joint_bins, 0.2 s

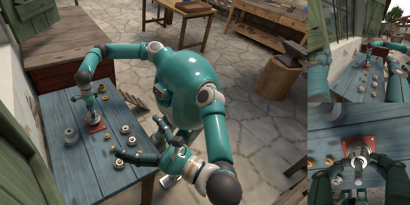R joints 93 53 -65 94 -90 93 -24, 511 -136 101, 0 1 -100, -8 -100 -1, 51, tips 0 -35 145, 12 34 146, -12 33 147. L joints 53 65 30 83 -54 90 -123, 471 359 452, 35 -93 -7, -93 -36 2, 126, tips 0 75 145, 12 -74 147, -12 -74 147. Torso joints 450. Base. Camera 612 625 852, -41 -61 -68, -86 51 6

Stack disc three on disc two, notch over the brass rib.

125 127 122 127 126 121 127 74 128 128 128 128 128 128 128 128 128 127 127 128 128 128 128 128 255 128 128 128 128 128 128 128 128 128 129 128 128 128
